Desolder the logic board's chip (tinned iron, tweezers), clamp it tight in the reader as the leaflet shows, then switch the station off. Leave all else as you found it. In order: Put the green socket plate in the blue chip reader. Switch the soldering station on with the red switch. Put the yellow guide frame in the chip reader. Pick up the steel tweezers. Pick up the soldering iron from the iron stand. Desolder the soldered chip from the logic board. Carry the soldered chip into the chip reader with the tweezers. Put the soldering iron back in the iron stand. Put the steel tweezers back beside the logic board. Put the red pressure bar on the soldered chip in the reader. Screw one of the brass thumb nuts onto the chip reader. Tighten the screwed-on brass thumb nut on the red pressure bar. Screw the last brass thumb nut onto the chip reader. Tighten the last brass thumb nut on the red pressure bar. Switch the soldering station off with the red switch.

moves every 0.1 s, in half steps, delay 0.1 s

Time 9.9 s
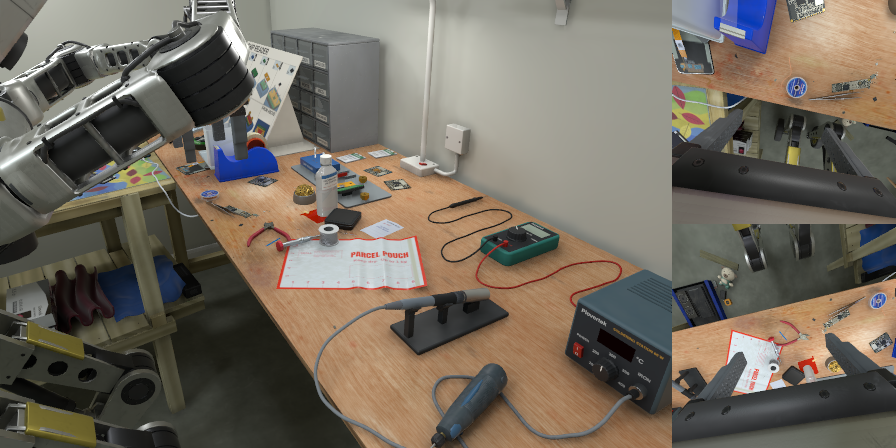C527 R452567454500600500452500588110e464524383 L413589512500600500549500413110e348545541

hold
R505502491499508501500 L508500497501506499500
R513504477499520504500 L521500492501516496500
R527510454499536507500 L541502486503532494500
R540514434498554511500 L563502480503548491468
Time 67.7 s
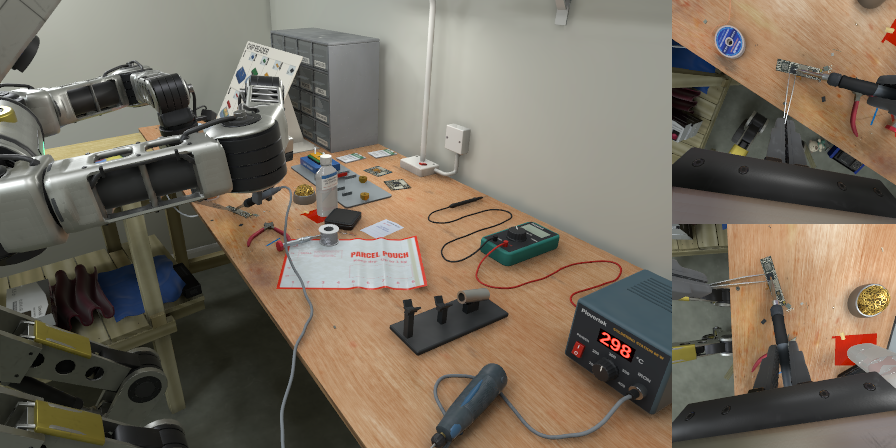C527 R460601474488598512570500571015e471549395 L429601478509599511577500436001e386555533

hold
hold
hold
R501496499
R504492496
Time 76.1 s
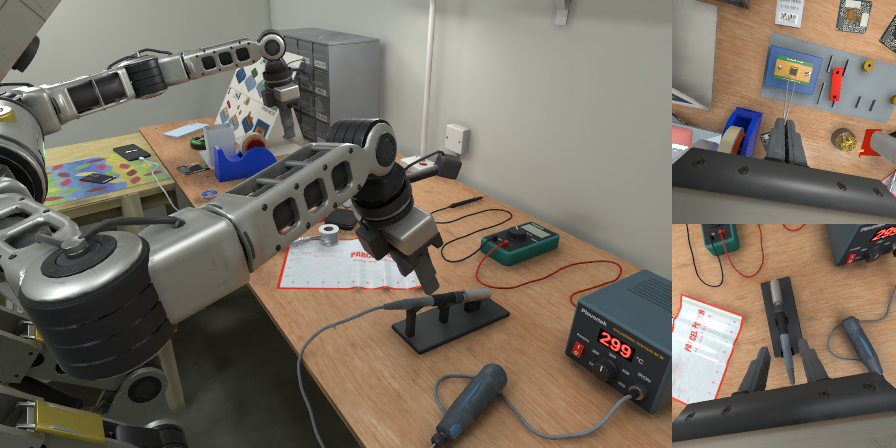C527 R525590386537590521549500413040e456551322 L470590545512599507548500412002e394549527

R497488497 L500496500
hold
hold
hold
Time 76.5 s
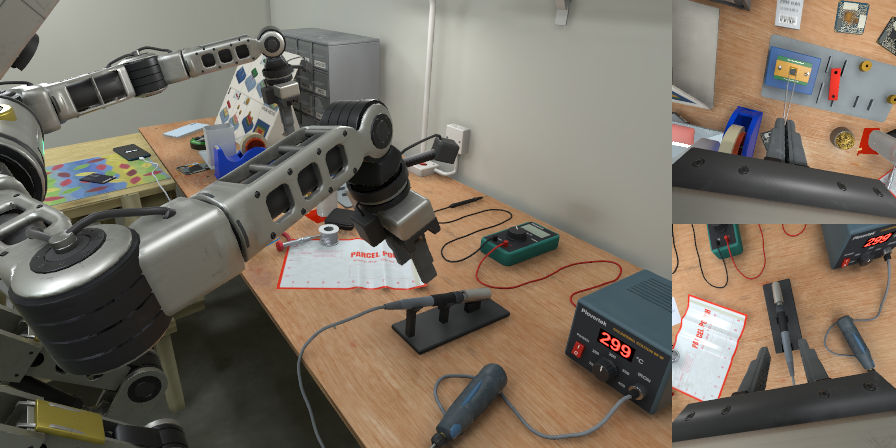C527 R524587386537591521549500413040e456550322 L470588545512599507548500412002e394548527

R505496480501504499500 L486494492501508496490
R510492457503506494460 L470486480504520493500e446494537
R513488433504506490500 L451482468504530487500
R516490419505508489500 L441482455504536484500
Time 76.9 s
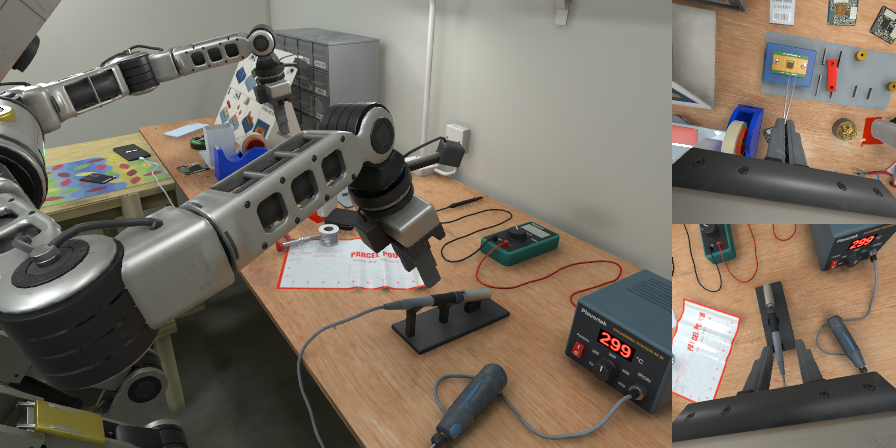C527 R525586380540589521546500411017e454551320 L466586542517598508539500408001e388548531

R518496407507510487500 L433488443504542481500
R521508399507510484500 L428498427502548480500
R521528402507510484500 L425508419501552479500
R517552417507512484500 L425512413499552477500
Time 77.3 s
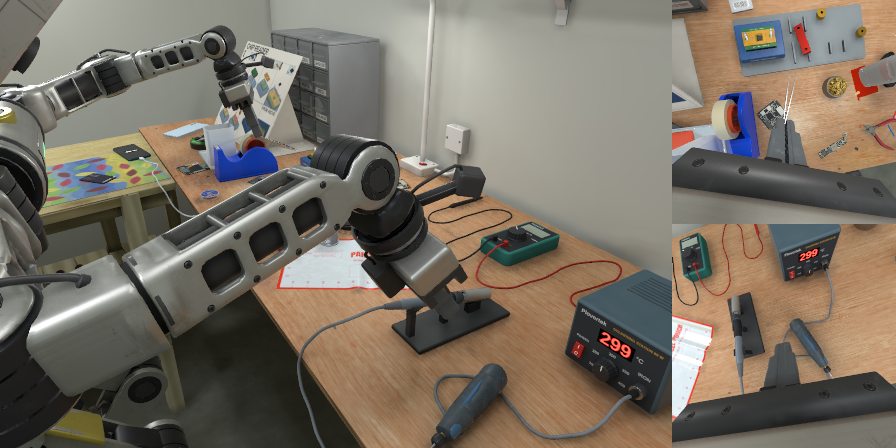C527 R530586359550583522540500408000e444556311 L451585529533594502507500400001e367551541

R514566442505510486500 L429518415496552477500e406520513
R509566462504508487500 L432524417494552478500
R505546480503506491500 L438540426492552479500
R503522491 L447562437489552479500
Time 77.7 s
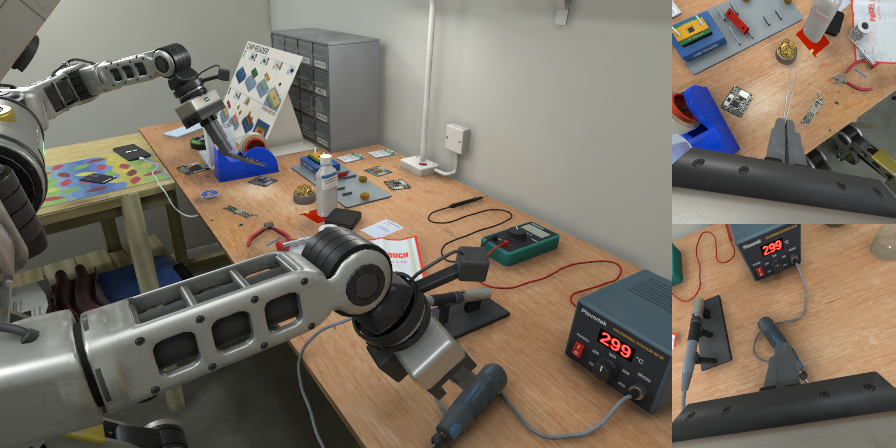C527 R532599347560577521534500406000e435558305 L436589510547587485469500405001e346556544

L459580450488550481500
L469590463487548482500
L481576477490536488500
R500500500 L490552488494520492500
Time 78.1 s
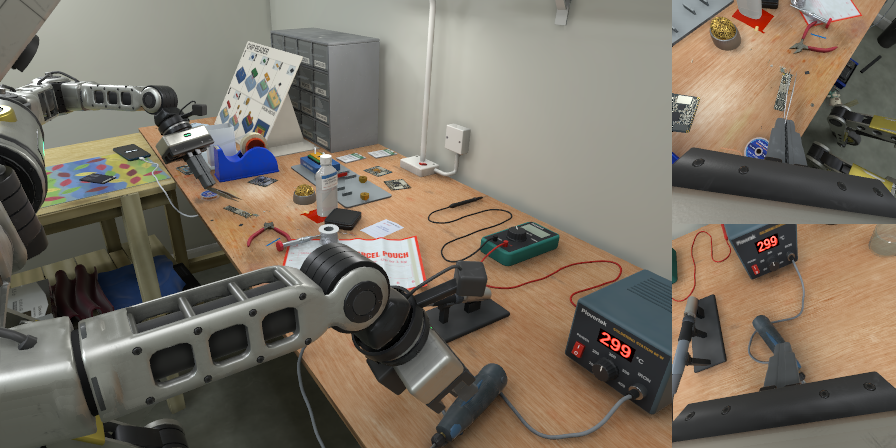C527 R532601347560577521533500406000e434558305 L428606500549578461438500422001e332561542

L496530496497510497500
L499518499
L500510500500500500500
hold
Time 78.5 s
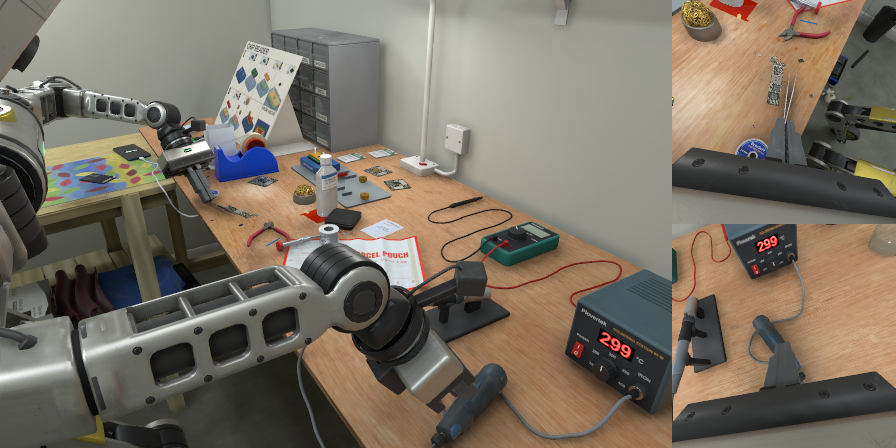C527 R532601347560577521533500406000e434558305 L427612499547576456433499426001e331564542

hold
L500498500500500500513
hold
hold
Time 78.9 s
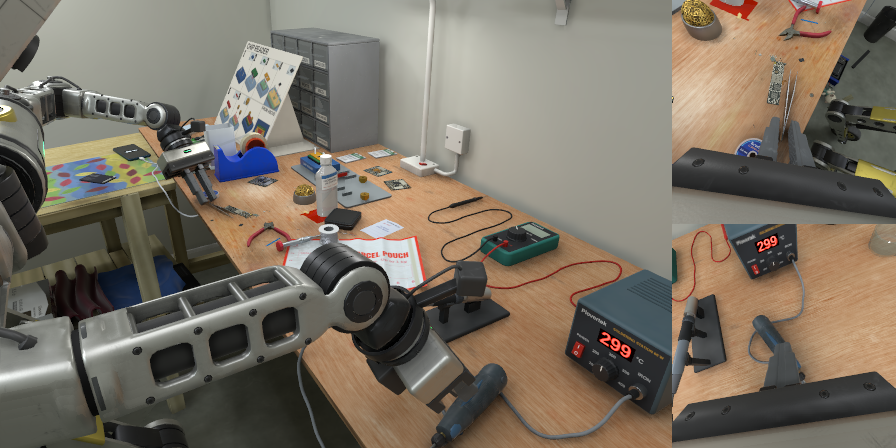C527 R532601347560577521533500406000e434558305 L427613499548576456433500426014e331564542

hold
L500490500
L500476500
L501456501501500501500
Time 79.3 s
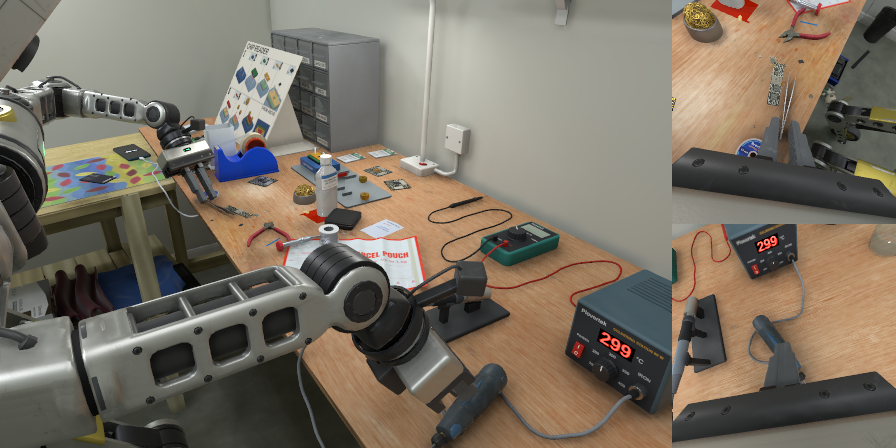C527 R532601347560577521533500406000e434558305 L427611499548576456433500426014e331564542

L506438503503502503500
L514426505504504507500
L526420510507504512540e556478511
L543426516510506515540
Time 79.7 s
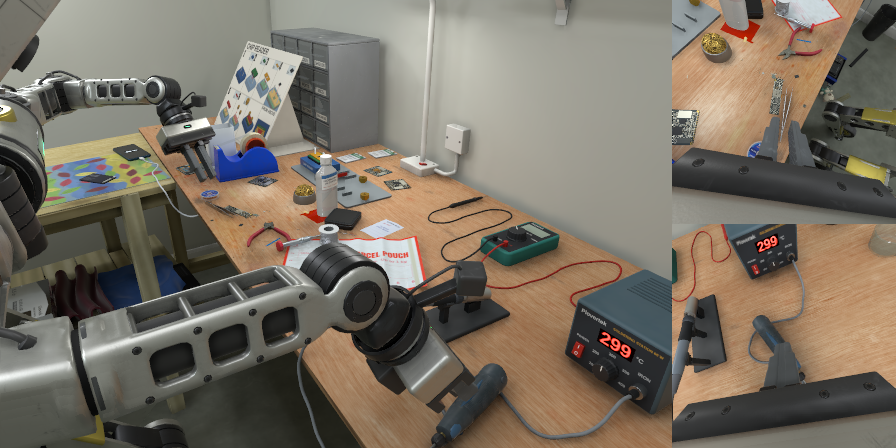C527 R532601347560577521533500406000e434558305 L429597501544579458432499427014e334561542

L557440521512508517540
L570464527510508515525
L580484531510506515500
L587500533513506515500
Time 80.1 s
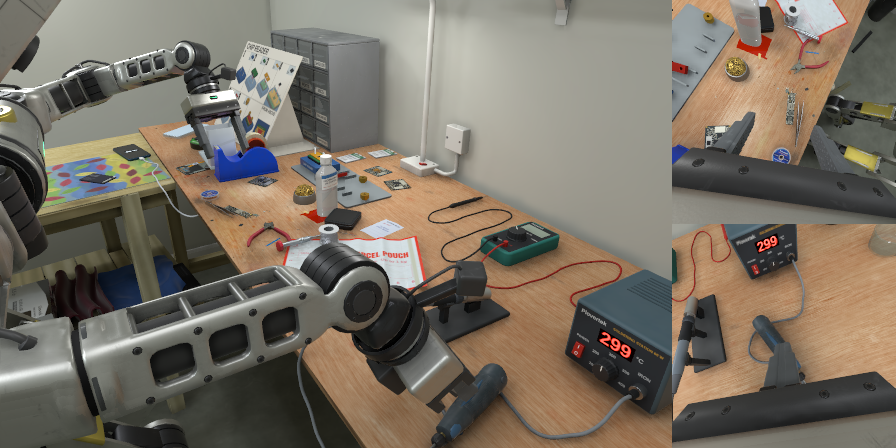C527 R532601347560577521533500406000e434558305 L442586506532587462428496431078e354557543

L589510534513508515500e611482470
Re499506499 L582530533513508515500e599486467
L569548529515506514500
L549548521512504511500
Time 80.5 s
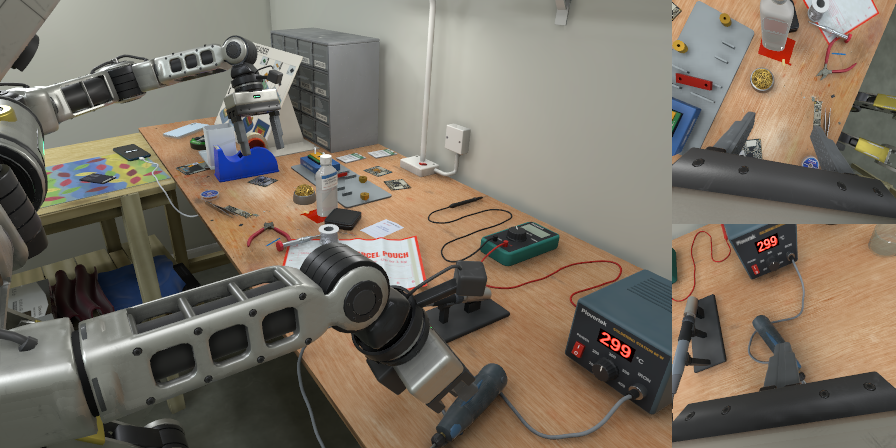C527 R532601347560577521533500406000e434558305 L460590513519593469425493435078e377554537

L529538513507502507500
L512524508
hold
L500500500501500499500
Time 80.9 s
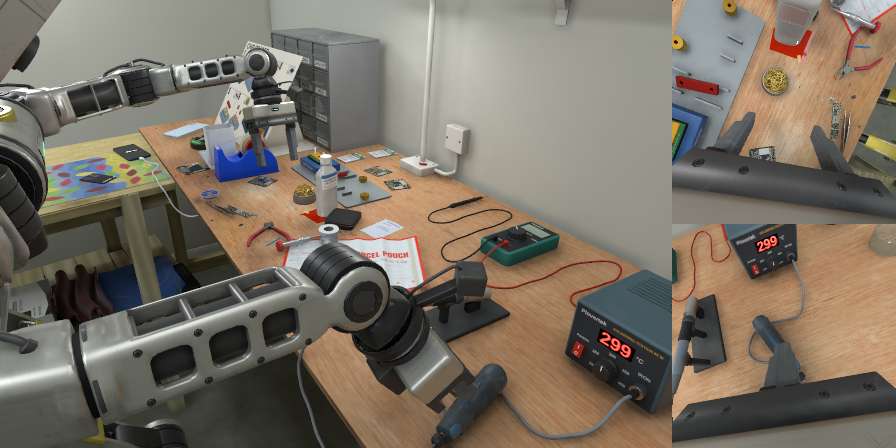C527 R532601347560577521533500406000e434559305 L465596515514595472424493436078e386555532

L500500500
B501500500
B509500500
B523500500
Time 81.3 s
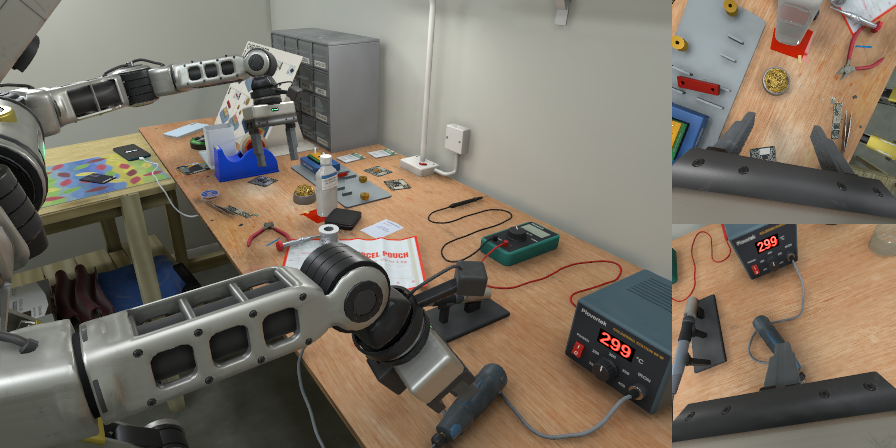C527 R533600347560577521533500406000e434559305 L465596515514595473424493436078e386555533

B538500500
B549500500
B555500500
B555500500
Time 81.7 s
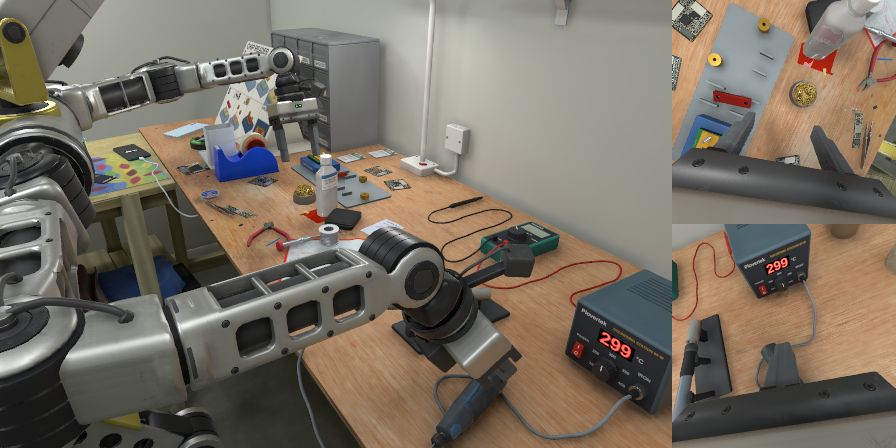C527 R548600355560577521533500406000e446559312 L481596523515595473424493436078e399555540

B548500500
B537500500
B522500500
hold
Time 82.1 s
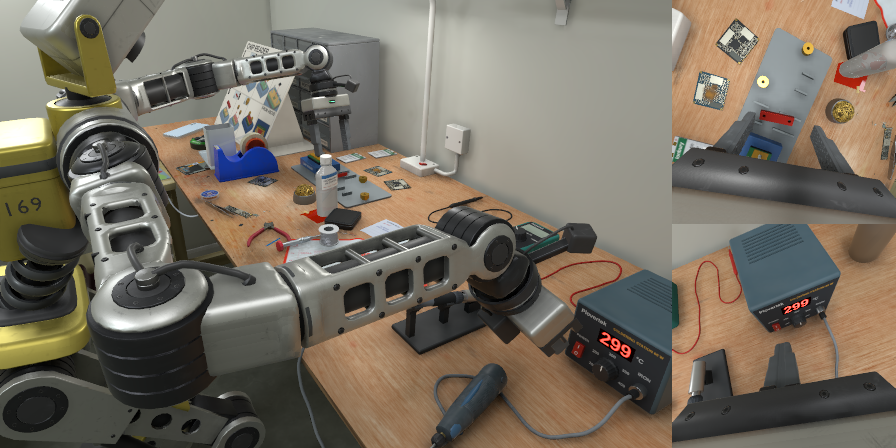C527 R565601365560577521533500406000e465559322 L498597533514595473424493436078e417555550

hold
hold
hold
hold
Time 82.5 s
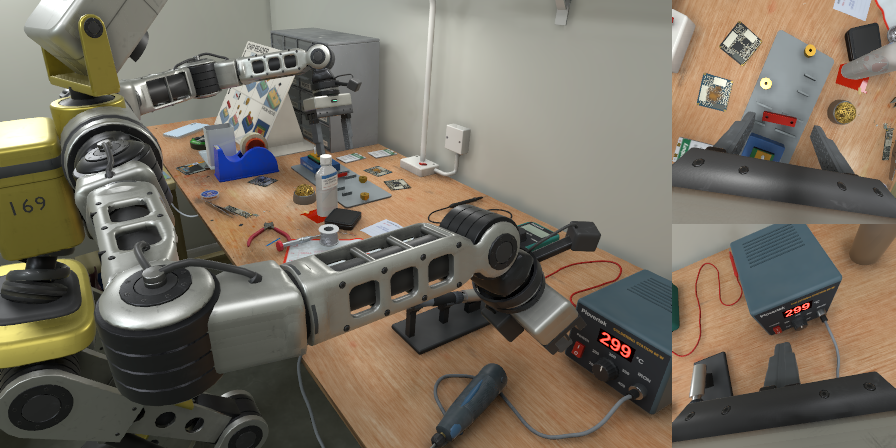C527 R565601365560577521533500406000e466559323 L498596533514595473424493436078e419555551

hold
L500514500500500500497
L499528501
L496548502
L496558502
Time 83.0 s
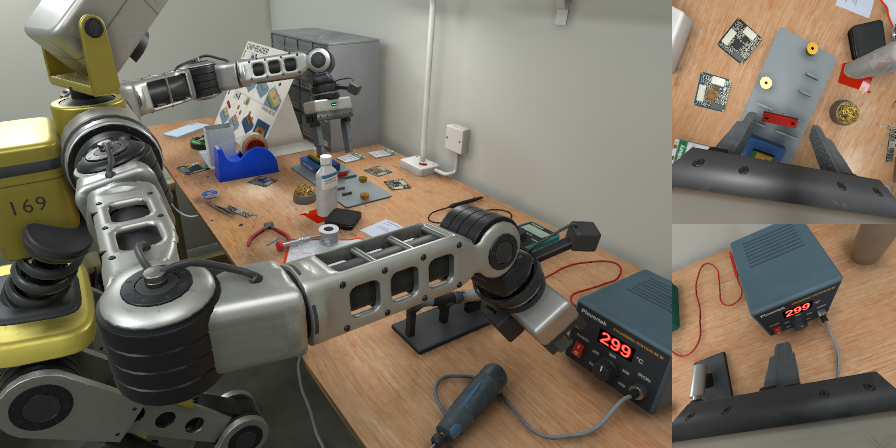C527 R565601365560577521533500406000e466559323 L498599533514595473424493436075e418556551

L499554499
L500540497
L501526496
L501514496
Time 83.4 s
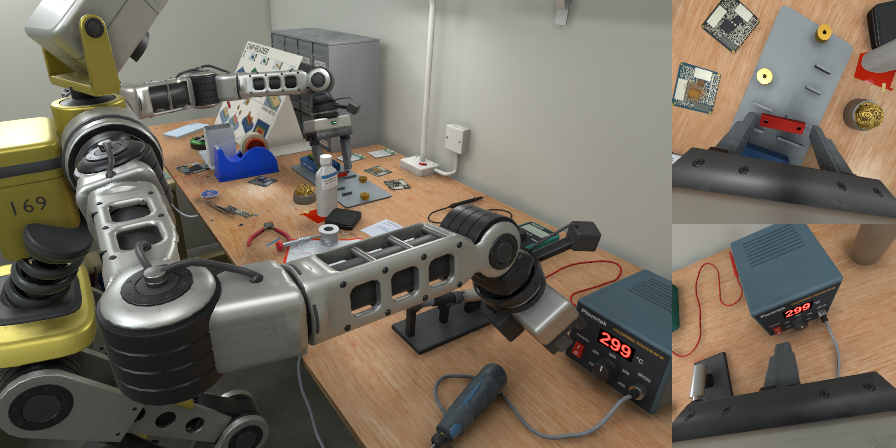C527 R565601365560577521533500406000e466559323 L497610533514595473424493436075e418562551

hold
L501502499
hold
hold
L500500500500500500483
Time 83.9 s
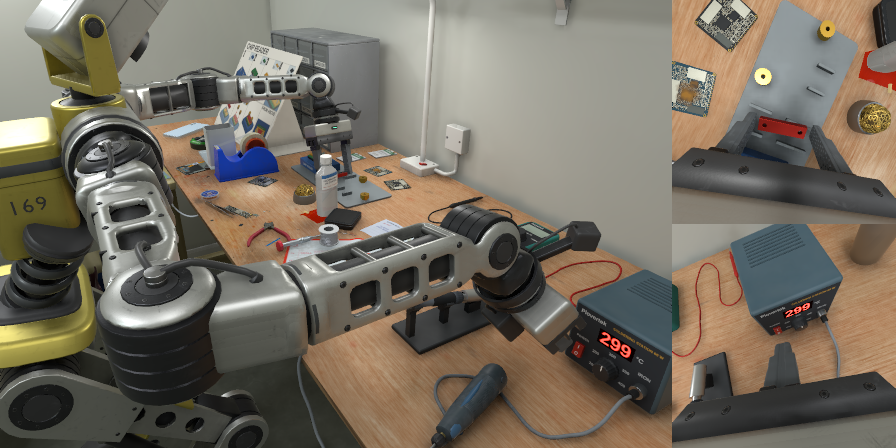C527 R565601365560577521533500406000e466559323 L498612532514595473424493436075e418563551

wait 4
L500500500500500500494
hold
hold
L499488501
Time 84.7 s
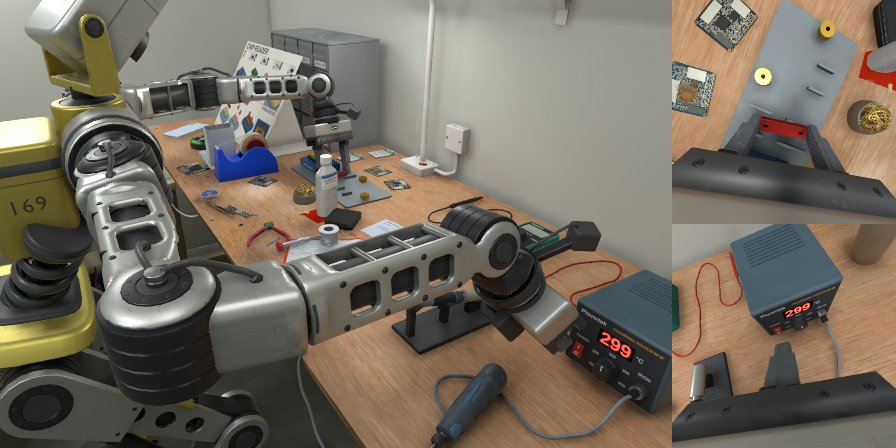C527 R565601365560577521533500406000e466559323 L498612532514595473424493436063e418563551

L499474501500496500500
L500460506503482503500
L499452510506464505500e496466504
L498446514509448508500e494458503
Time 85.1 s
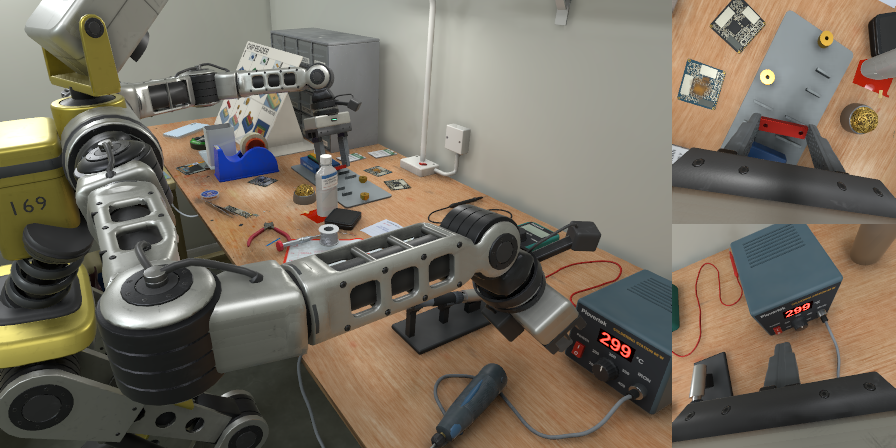C527 R565601365560577521533500406000e466559323 L498606533515596476430493429063e417561551

L494448519512438511500
L488454527510432512500
L484456534509430514500
L480468545508428515500
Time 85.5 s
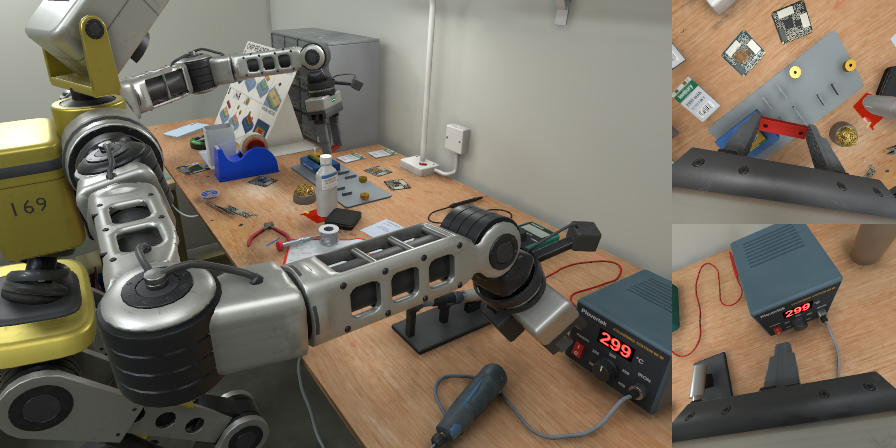C527 R565600365560577521533500406000e466559323 L496595538516598491471496404063e416552552

L477478547505428515500
L473488552502430516500e494480500
L473492552501434517500
L477496542500444514500
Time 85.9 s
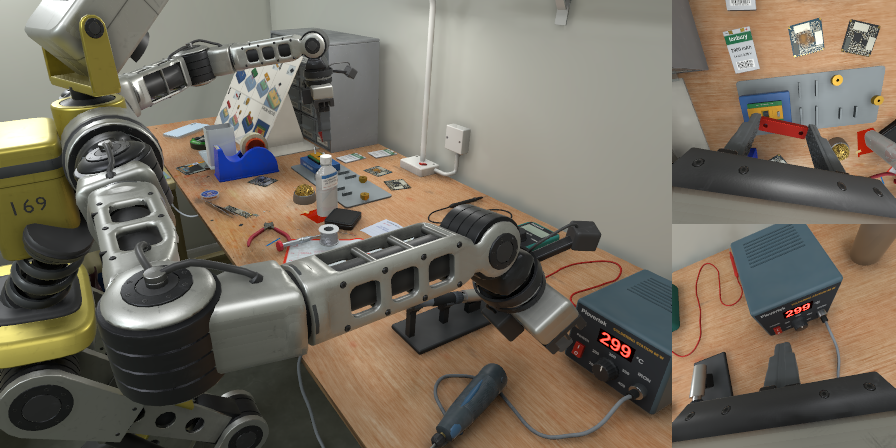C527 R565600365560577521533500406000e466559323 L490591549506600499524498403063e416548552

L483498530499458510500
L491498519500476506500
hold
hold
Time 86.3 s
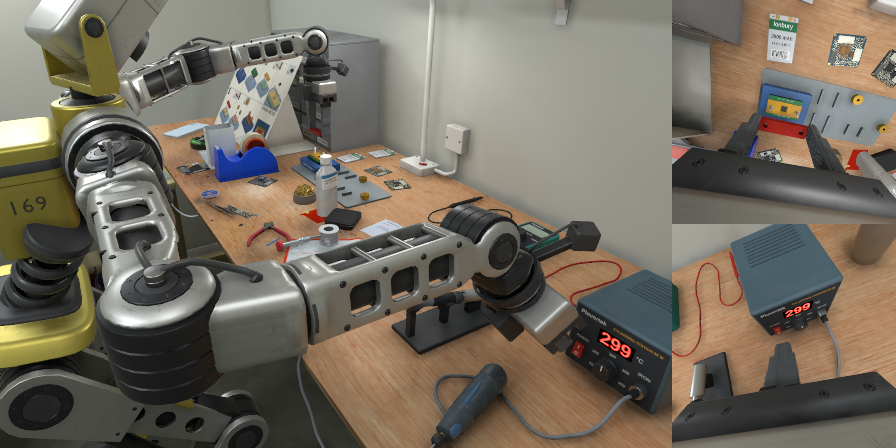C527 R565601365560577521533500406000e466559323 L487590554500600500548500412063e416547551

L500500500500500500500
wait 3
L500508500
L500518500
L503528500
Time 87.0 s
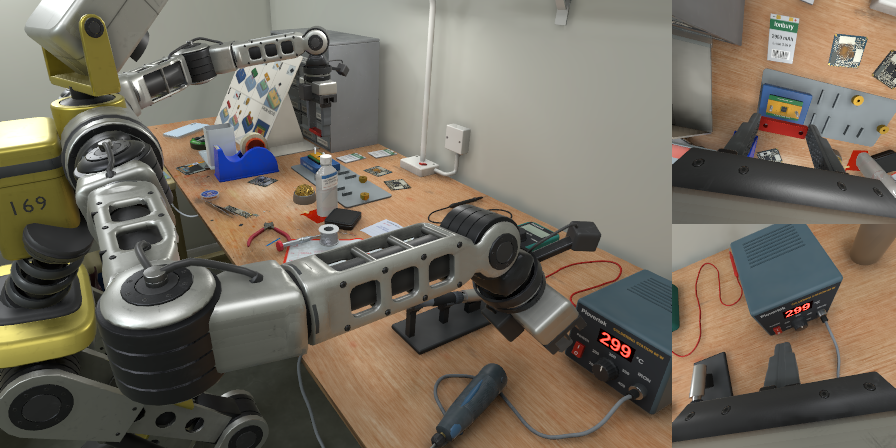C527 R565601365560577521533500406000e466559323 L487591554500600500548500412063e416547551

L503534500497500500500
L501532499
L500526500
L500516500
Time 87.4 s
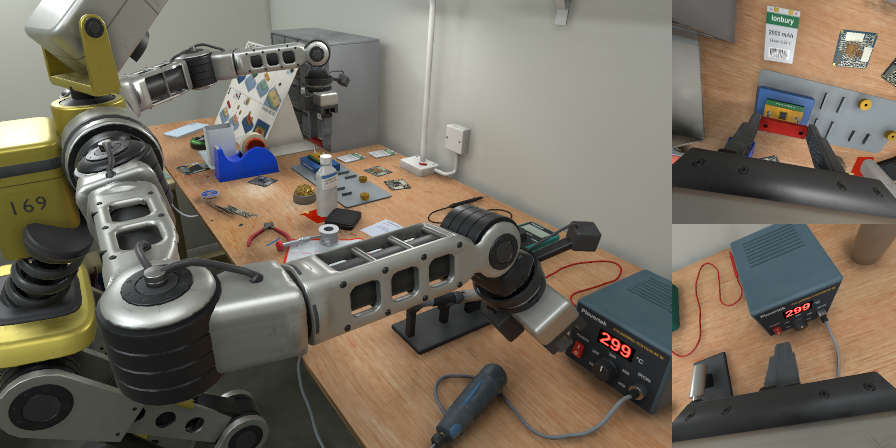C527 R565601365560577521533500406000e466559323 L488597554499600499548499413063e416550552

L500510500
hold
hold
hold
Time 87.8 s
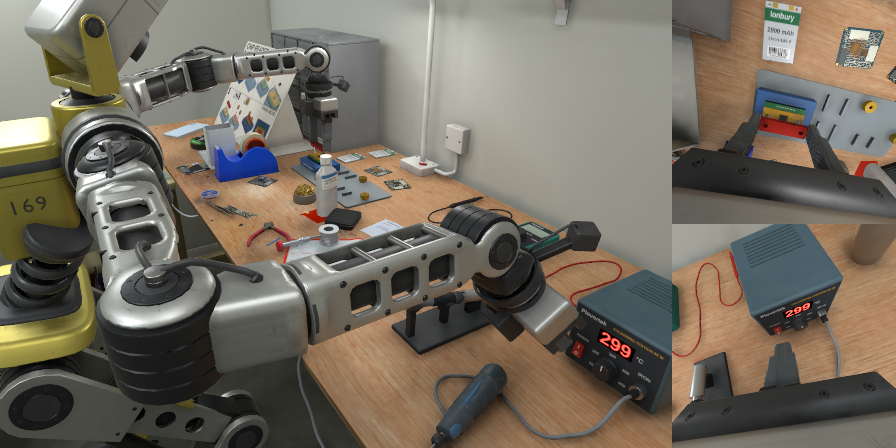C527 R565601365560577521533500406000e466559323 L488600554500600499548499413063e416551552

L500500500
L500502500
L500506500
L500510500
L500512500
L499512501
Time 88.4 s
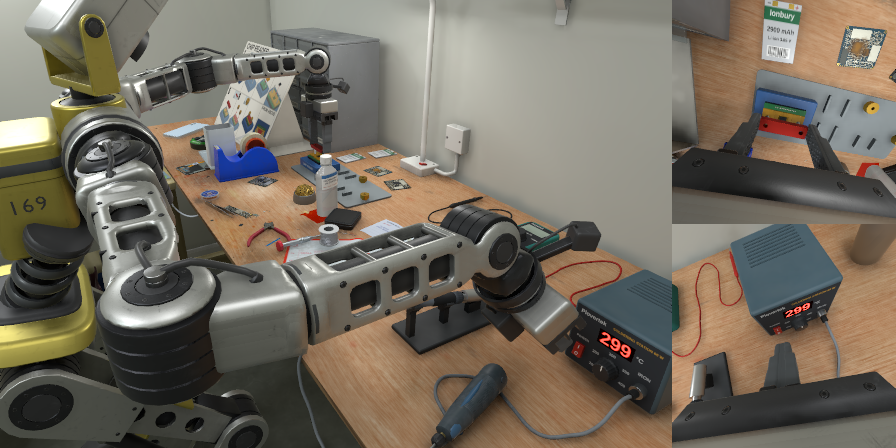C527 R565601365560577521533500406000e466559323 L488601554500600499548499413063e416552552

L499512501
L500512500
L501512499
L501510499
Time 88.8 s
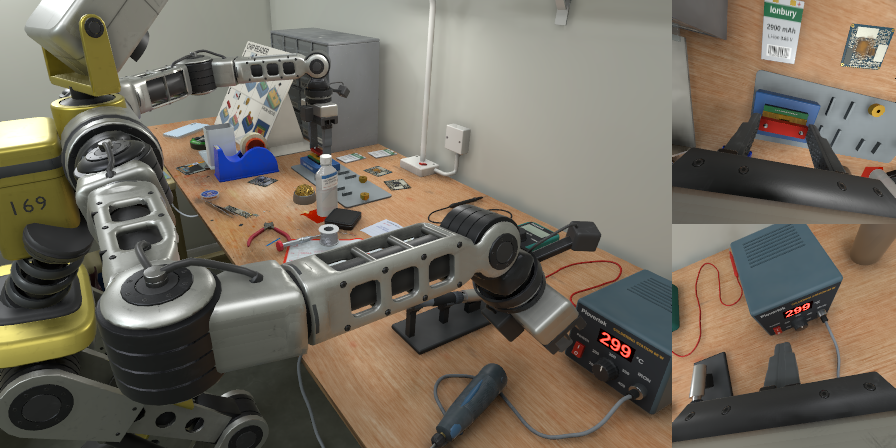C527 R565601365560577521533500406000e466559323 L488604554500600499549499413063e416553552

L500508500
L500506500
L500504500
hold
hold
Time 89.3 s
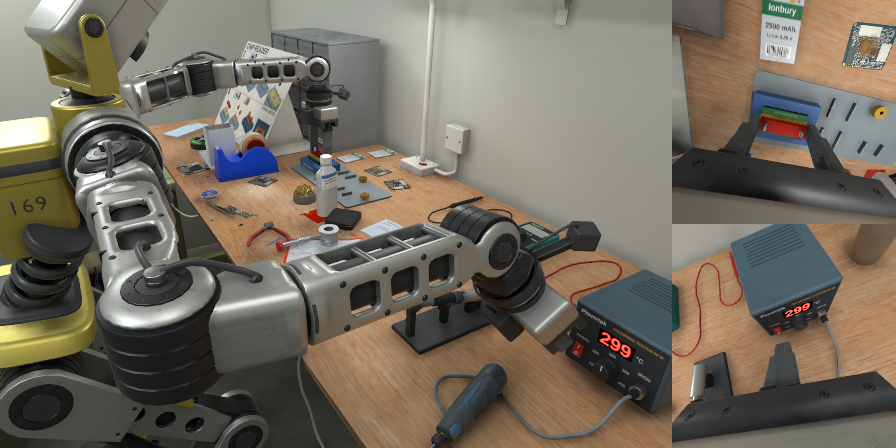C527 R565601365560577521533500406000e466559323 L488605554500600499548499413063e416554552

L500504500500500500511
hold
hold
hold
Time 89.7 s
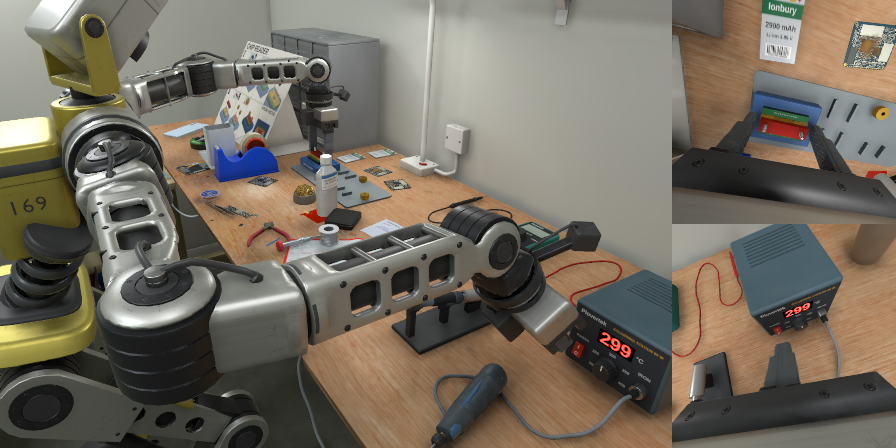C527 R565601365560577521533500406000e466559323 L488606554499600499548500413074e416554552

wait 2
L500484500
L501468499500496500500e503478497
L511456488500480500500
L523454478500460500460
